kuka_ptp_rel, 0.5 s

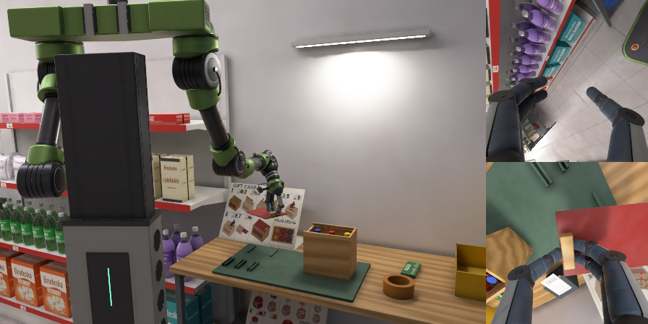R joints 21 25 64 -34 -109 -61, 531 -452 974, 3 -1 -100, 81 58 2, 12, tips 0 -14 144, 12 15 146, -12 15 146. L joints 8 -43 142 0 -106 0, 258 247 1058, 54 8 -84, -83 -12 -54, 59, tips 0 39 145, 12 -38 146, -12 -38 146. Torso joints 826. Base. Camera -1181 -481 1487, 98 10 -16, 9 -100 -3

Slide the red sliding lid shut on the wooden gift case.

R: PTP_REL {A1 4.45, A2 -11.04, A3 17.52, A4 24.77, A5 -1.40, A6 44.39}
R: GRIP(0.0)
L: PTP_REL {A1 -0.15, A2 0.17, A3 -0.09, A4 0.00, A5 -0.12, A6 0.15}
L: GRIP(59.7)
